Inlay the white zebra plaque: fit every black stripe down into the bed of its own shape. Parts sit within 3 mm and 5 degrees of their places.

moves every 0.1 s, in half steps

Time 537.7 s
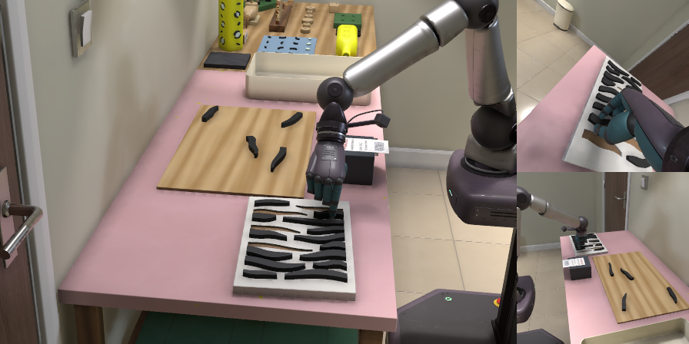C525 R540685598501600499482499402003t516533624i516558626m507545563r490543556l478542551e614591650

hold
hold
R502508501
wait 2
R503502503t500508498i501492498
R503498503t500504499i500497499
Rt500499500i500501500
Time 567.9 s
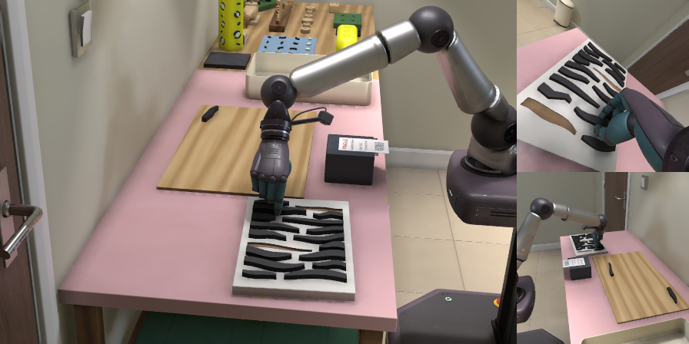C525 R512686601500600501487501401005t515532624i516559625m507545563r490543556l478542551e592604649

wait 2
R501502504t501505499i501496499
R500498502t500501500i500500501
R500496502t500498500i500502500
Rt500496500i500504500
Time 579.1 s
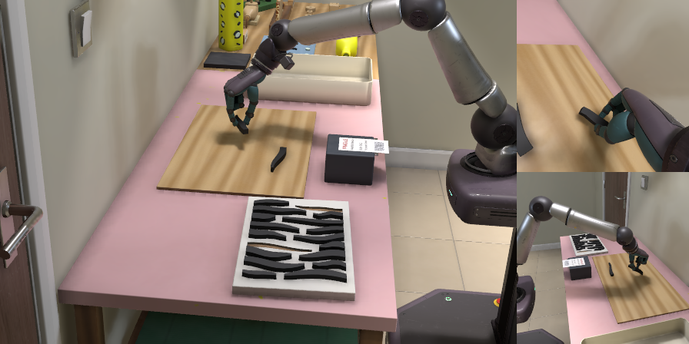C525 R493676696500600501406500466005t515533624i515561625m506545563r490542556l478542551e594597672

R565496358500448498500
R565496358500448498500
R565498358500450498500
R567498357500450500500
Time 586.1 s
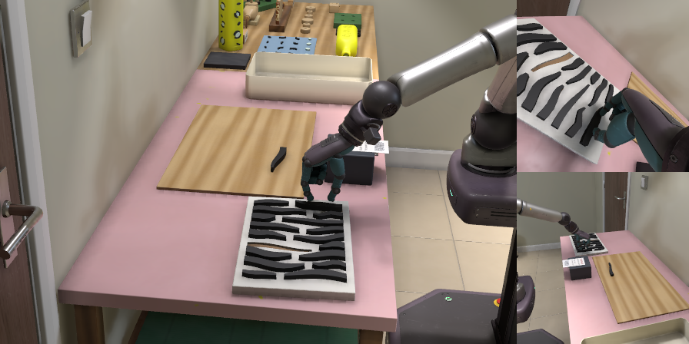C525 R534682607501600500400501506015t515525625i515568626m507543574r490541566l479540559e641595627

R502518501
R500524502
R502528501
R502532501501500498500i499501500
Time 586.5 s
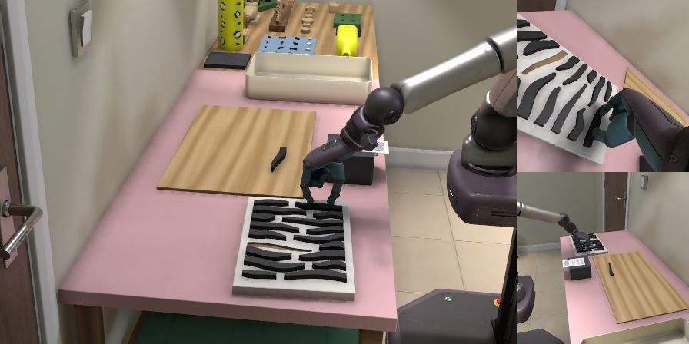C525 R534684607499600499401499513015t515525624i516567625m507543574r490541566l479540559e642598624

R502532501
hold
Ri500502500
hold
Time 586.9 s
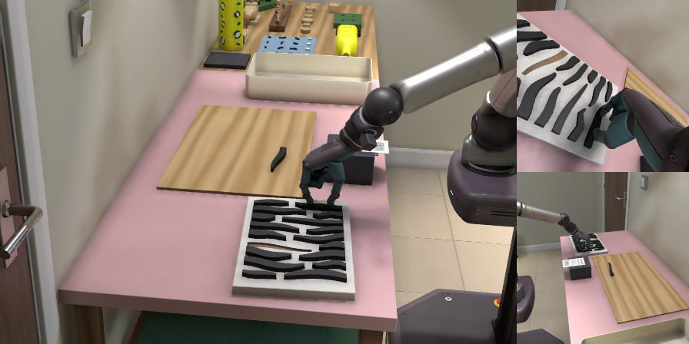C525 R534684606500600499401500513015t514525624i515567625m507543574r490541566l479540559e641598623

hold
hold
R503514503
R503498505t501499500
R499474521502502500500t501498500i500503501
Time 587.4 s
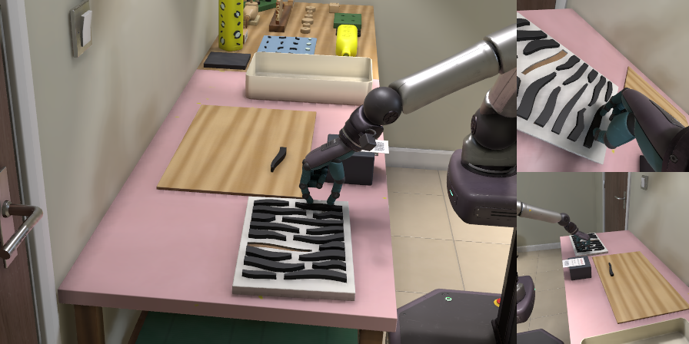C525 R534684607501600500401501513015t515525624i515568625m507543574r490541566l479540559e641598624

R494452541t501497500i500504501
R482440575500506502500t500498500
R475446603500510502500i500501500
R468462626500514500500e479476538
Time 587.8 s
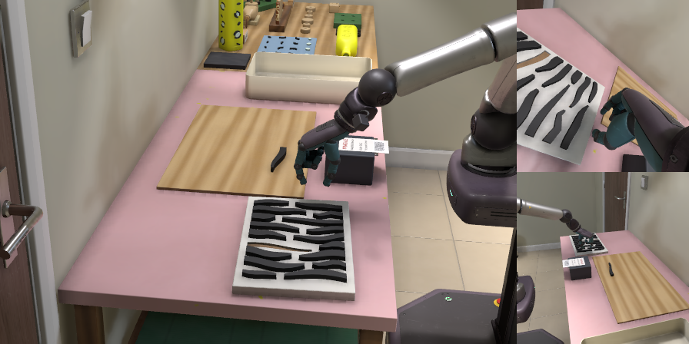C525 R531676618500600500401500517019t515523624i515571626m507543574r490541566l479540559e641595629

R464474637500514500500i500499500
R465484639500516500500t500505499i500495499m500500499
R464490641500516500500t500504500i500495500m499500500
R465496641500516500500
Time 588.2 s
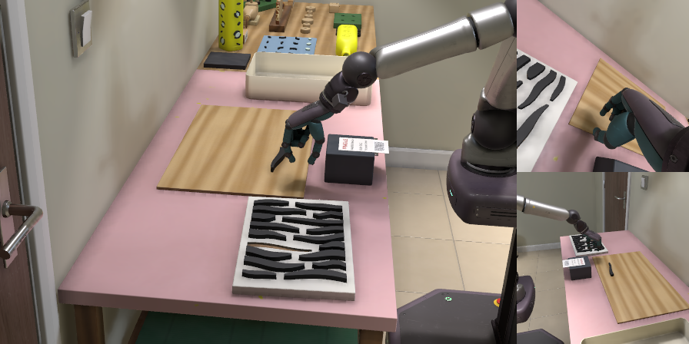C525 R525673639500600500403500525014t515526624i516567625m506543574r490541566l479540559e636591635

R464500641500514500500t500502501m500500501
R464506641500514500500t500503500i500496499m501500500
R464514637500514502500t500501500i500499500
R470524625500514502500t500503499i500496499
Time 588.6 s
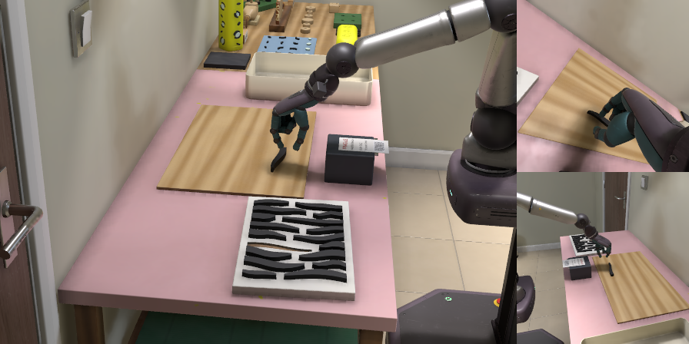C525 R518675660500600500405500532010t515528624i516565625m507543574r490541566l479540559e628590641

R476534607500512502500t499500500i499501500m499500500
R482540577
R489540548t500499501
R496530524500502500500
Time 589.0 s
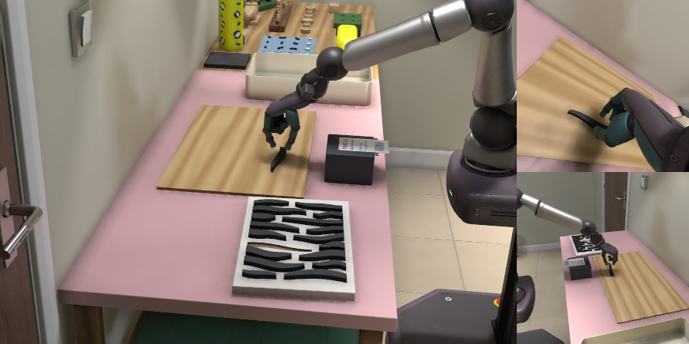C525 R515681671500600500407500536011t515528624i515565625m506543574r490541566l479540559e620590644

hold
hold
hold
hold
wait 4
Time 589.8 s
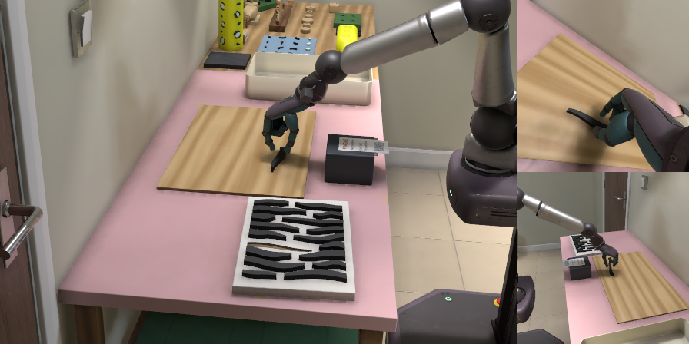C525 R515682672500600500407500536011t515528625i515565625m506543574r490541566l479540559e618591644

R502508500
R500516498500502502500
R500522498
R500522498
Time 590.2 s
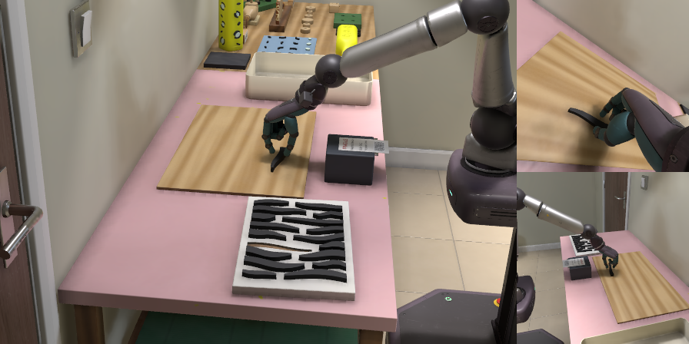C525 R515685672500600500407500537011t515528625i515565625m506543574r490541566l479540559e617592643

R502518500
R502514501t500506500i500497501
hold
R502506501t500506500i501495500
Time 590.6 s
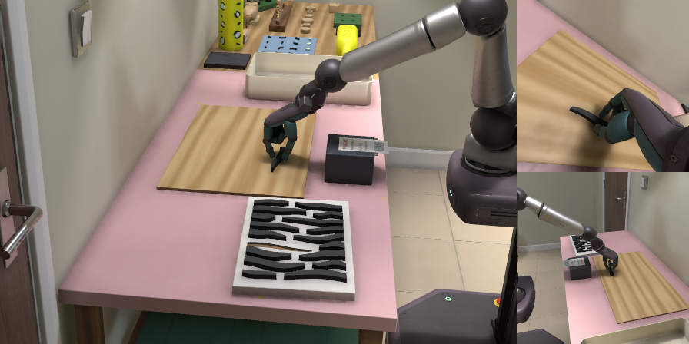C525 R515687672500600500407500537005t515533625i515563626m506543574r490541566l479540559e616592643

Rt500506500i501493500
Rt500506500i501493500
Rt500504499i500496499
Rt501508497i501492497m500500498r500500498l500500499
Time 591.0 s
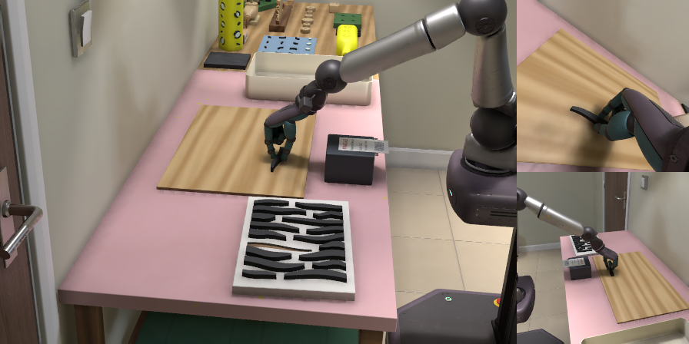C525 R515687672500600500407500537002t515535625i515560626m506543574r490541565l479540559e616592643

Rt501509496i501491496m501500497r500500497l500500497
Rt501511496i502489496
R500496502t501512497i502489497m500500497r500500497l501500498
R500480502m500500497r500500497l501501498
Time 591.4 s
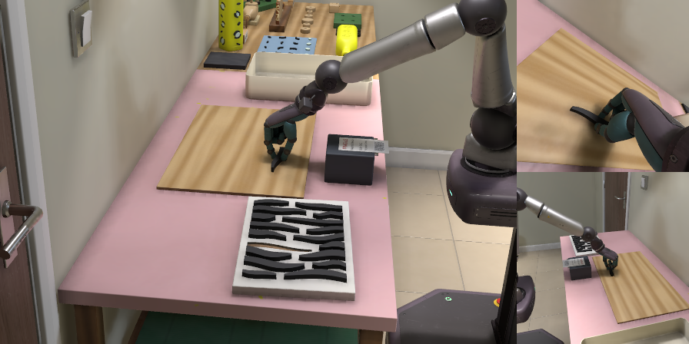C525 R515687672500600500407500537001t515536625i516560626m506544570r490541562l479540556e616592643

R501464498500498500500
R500452475500488500500m500500497r500500497l500500498e524490506
R499452449500476500500m500500497l500500498e530486513
R496458420500464500500e528484520
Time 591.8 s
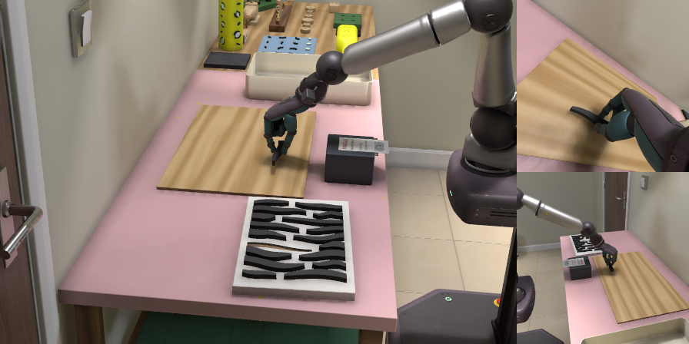C525 R515681667500600500405500530001t515536625i516560626m507544567r490541559l479540553e619591644

R496468402500456500500m500500497r499501498l500501498e521484526
R496476394500450500500e513486528
R495482390498448500500
R497486389498448500500m500501498r500501499l500501499
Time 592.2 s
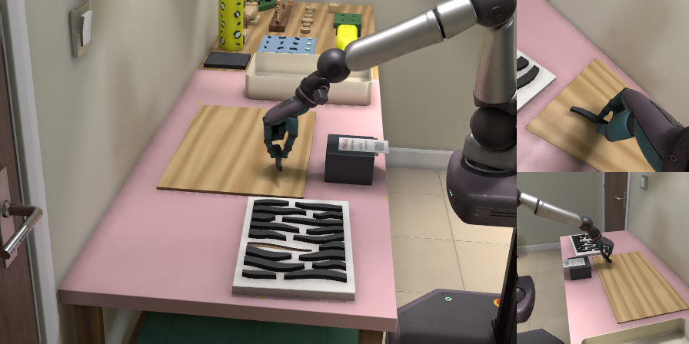C525 R514678651500600501400500505001t515536625i516560626m507544564r490541557l478541552e622589648

R496488387498448500500
R496490387500448500500
R496492387500448500500
R496492387498448500500
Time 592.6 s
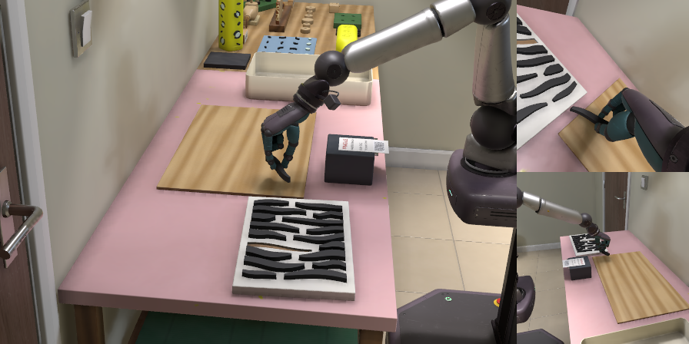C525 R513676633500600501403500477001t515536625i516560626m507545563r490542557l478542551e620588650

R496494387498448500500
R496496387498448500500
R496498387498448500500e463516491
R496498387498448500500
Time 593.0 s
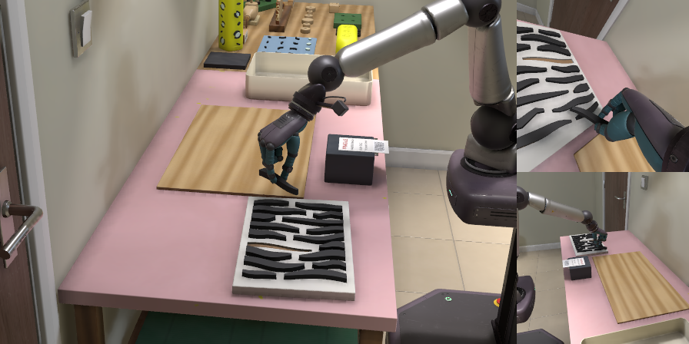C525 R512676616500600501413500451001t515536625i516560626m507545563r490542557l478542551e615590651

R496498387498448500500
R497498389498448500500
R495500390498450500500
R497502389498450500500
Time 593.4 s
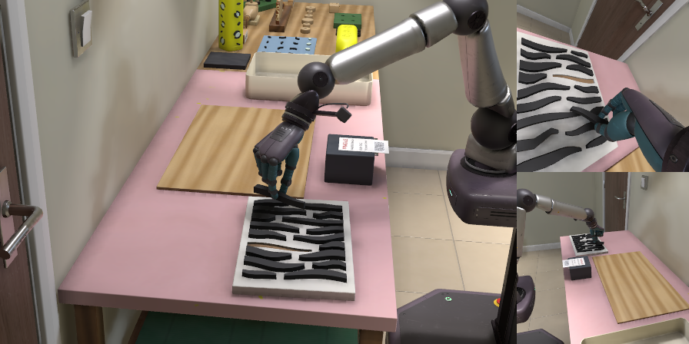C525 R512676598500600500429500429001t515536625i516560626m507545563r490542557l478542551e608594648

R496504387498448500500
R496506387498448500500
R495510390500448500500
R496512394500452500500
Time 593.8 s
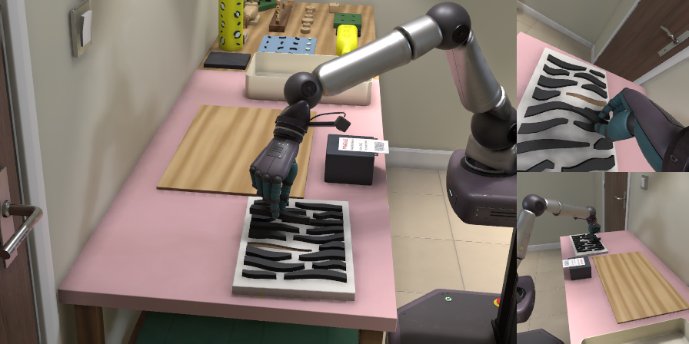C525 R511678581500600501451501413001t515536625i516560626m507545563r490542557l478542551e599600644

R496516402498454500500
R497520422498464500500
R498522445498474500500
R500516467498484500500
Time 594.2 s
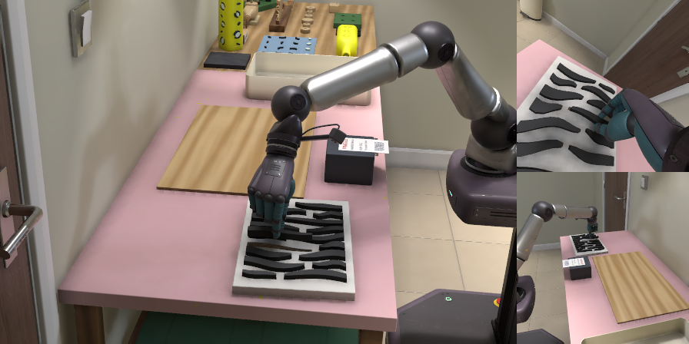C525 R510681568500600500469500405001t515536625i516560626m507545563r490542557l478542551e591609640

hold
Rt502511496r500501499
hold
hold
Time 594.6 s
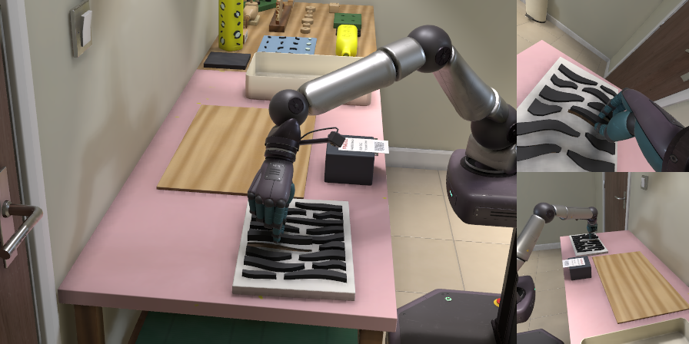C525 R510682567500600500471500404001t516536625i516560626m507545563r490543556l478542551e589611639

hold
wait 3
R502504501
R502510501499500502500e502502493
R502514501
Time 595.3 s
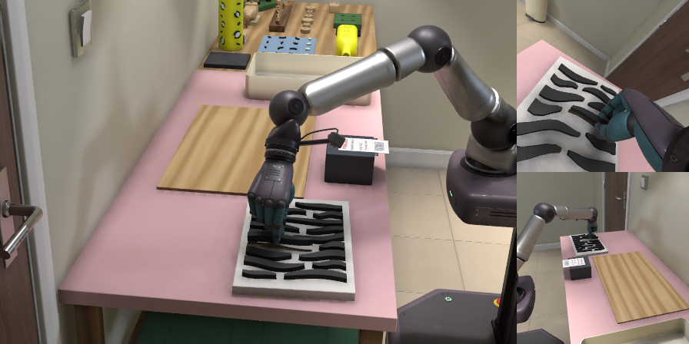C525 R510682567500600500471500404001t516536625i516560626m507545563r490543556l478542551e589611639

R500514502
R500512502
R501512504
R503514503
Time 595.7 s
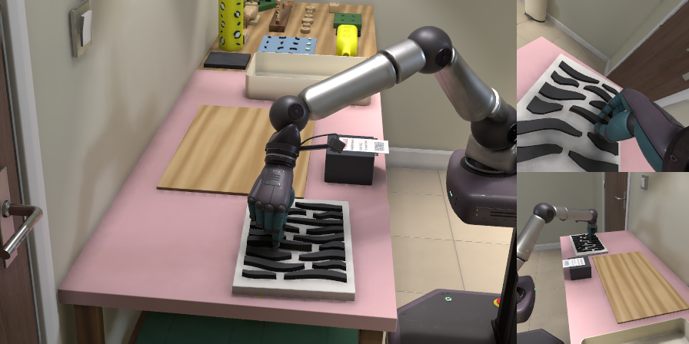C525 R510685567499600499471499404001t516536625i516560626m507545563r490543556l478542551e589612638

R503514503
hold
hold
R502508501
hold
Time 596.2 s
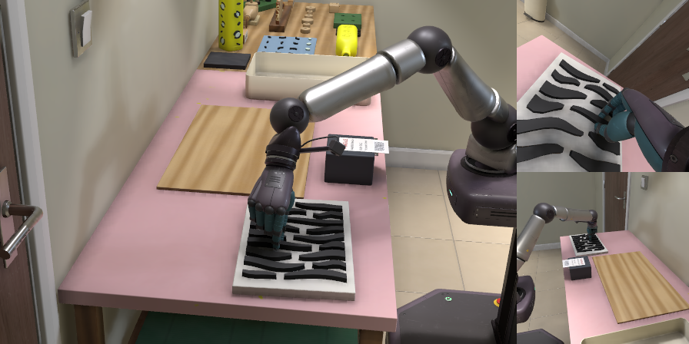C525 R510686567499600499471498404001t516536624i516560626m507545563r490543556l478542551e589612638

hold
hold
R502502501t501508498i501491497
R502498501t500503499i500497499
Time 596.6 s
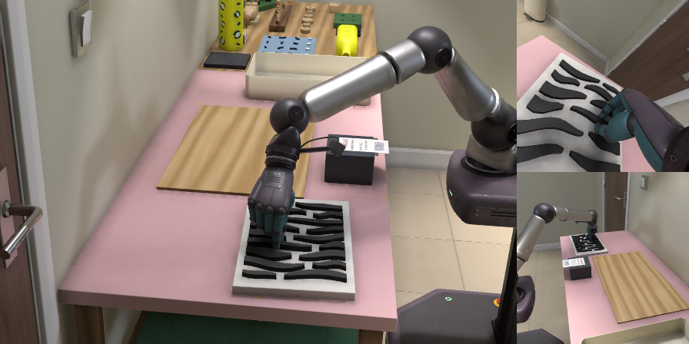C525 R510686567499600499471498404002t516535625i516560626m507545563r490543556l478542551e589612638

Rt500499500i500501500
R503496503t500497500i500503500
R503490503t500495500i500505500
R502482501t500494500i499505500m500499505r500498504l501498502
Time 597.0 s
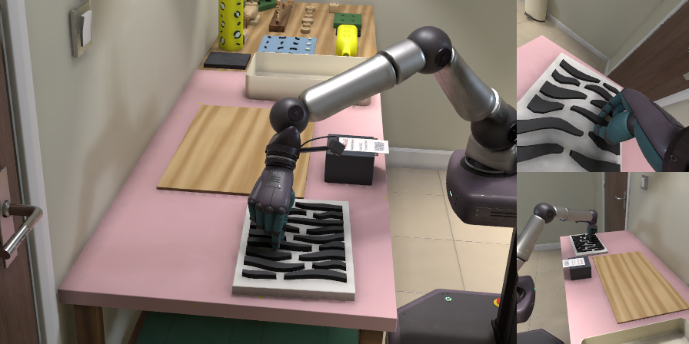C525 R510685567499600499471499404008t515531625i516564626m507545563r490543556l478542551e589612638

R500474502t500497500m500499504r500499504l500499503
R500472502500502500500t500496500i500503500m500499508r500498507l501498505
R500478502500514500500t500493500i500506499l500499503
R499486502501530498500m500501504r500500504
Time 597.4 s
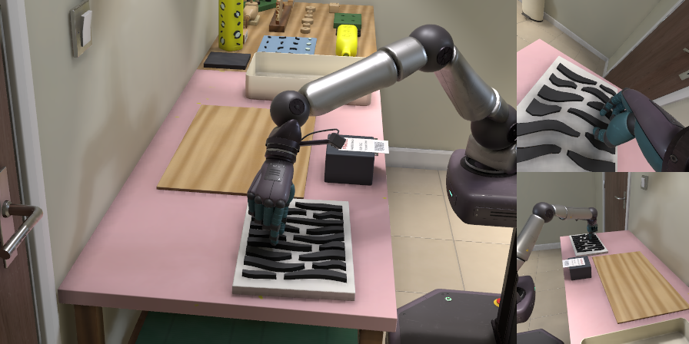C525 R510682567499600499468499405016t515525625i515569626m507543571r490540563l479540556e590611639

R499492502501558498500m500500502r500500502l500500502
R500496500501586498500m499500502r500500502
R502498501502604500500
R502498501500614502500m500500502r500500501l500500502e603502400
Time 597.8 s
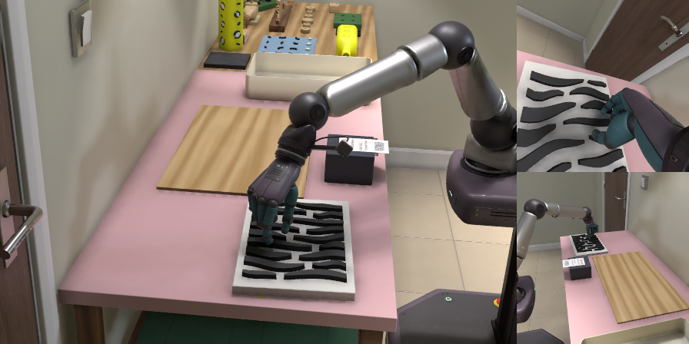C525 R510682567502600501431502427020t515522625i515572625m506543573r490540565l478540558e599607633

R500496502500618502500
R500494502499618504500
R500490500499618504500
R502490500501616504500
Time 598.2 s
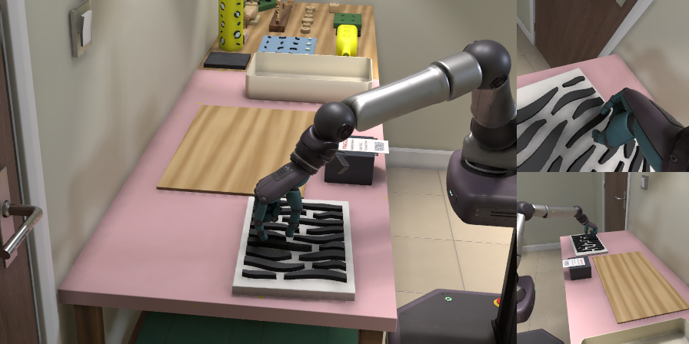C525 R510682568502600500402502481020t515522625i515572625m507543574r490540566l478540559e613612616

R502492500501602504500
R504496499503582503500
R504504499503554503500
R504514499
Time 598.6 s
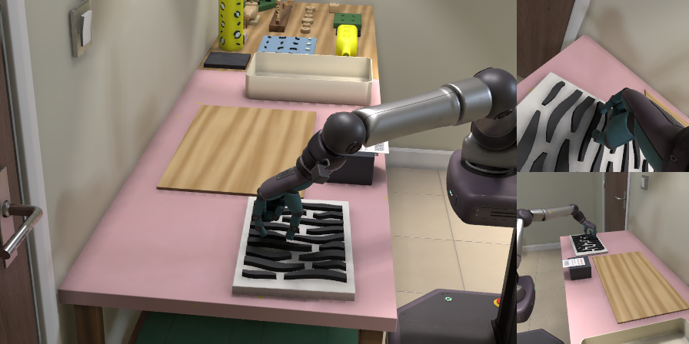C525 R510682567500600500403500523020t515522625i515572625m507543574r490540566l478540559e616624606

R502520500
R502524501
R502526501
R502530501
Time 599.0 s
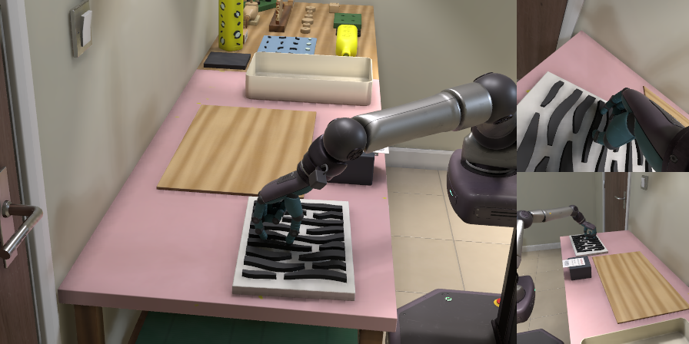C525 R510683567499600500403499526020t515522624i515572625m507543574r490540566l478540559e616626605

R502530501
Ri500499500
hold
Rt501501500
Rt500501500m500500499
Rr500500499l501500499
Rm500500498
hold
R501526504
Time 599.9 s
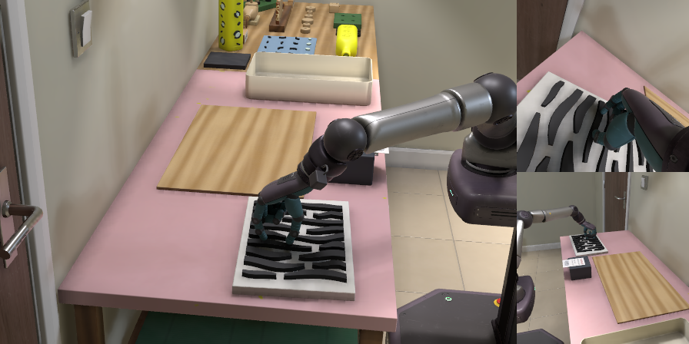C525 R510684567499600499403499526021t515522624i515572625m507543572r490540565l479540558e615626605

R501512504t501500500i500501500
R503494503t500495500i500504500m500500501r500500501l500500501
R511464512t500491500i500509500m500500502e513486503
R524434521i500508501
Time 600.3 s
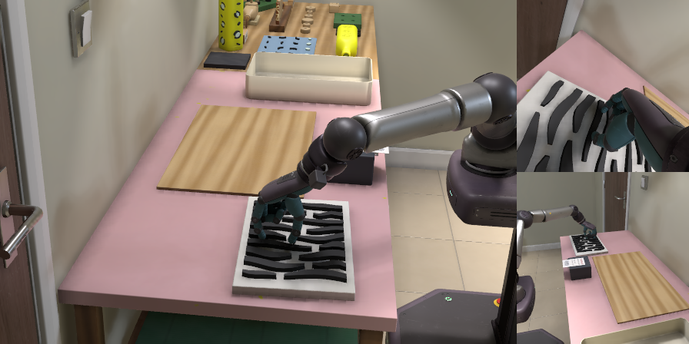C525 R510682568500600500403500526029t515516624i515578625m507543574r490540566l479540559e616626605

R544404536t500490500i500510500
R564396550t500494500i500505500
R579396558
R585402565
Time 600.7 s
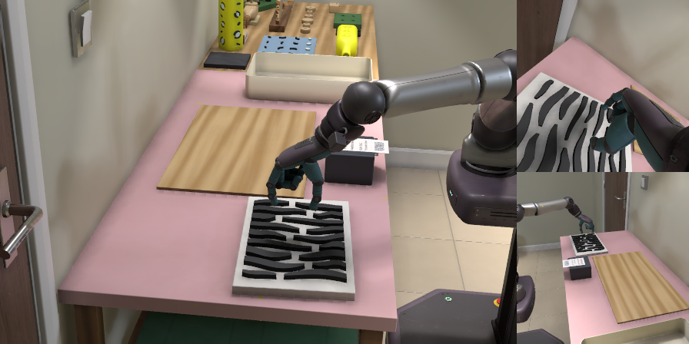C525 R519667575499600500403499526039t515509624i515584625m507543574r490540566l479540559e625615609

R585416565
R578432563
R565458552
R549480539
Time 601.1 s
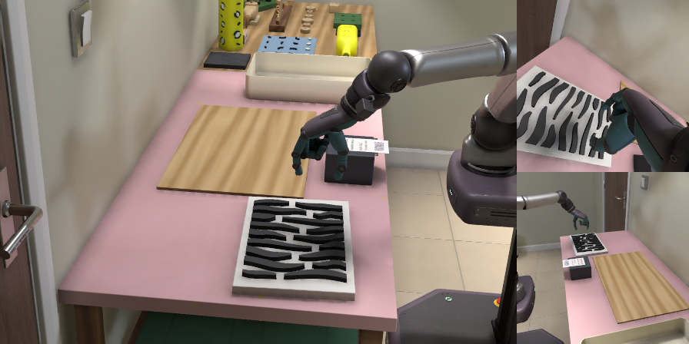C525 R531657584499600500403499526040t515509624i515584625m507543574r490540566l479540559e638604617

R531494525
hold
hold
R503500503
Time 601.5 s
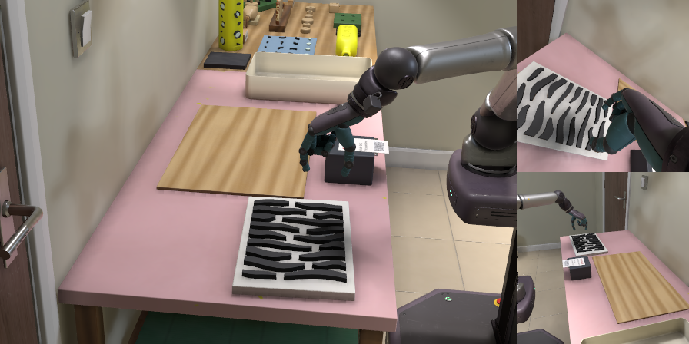C525 R533656586500600500403500526040t515509624i515584625m507543574r490540566l479540559e641602619

hold
hold
hold
hold
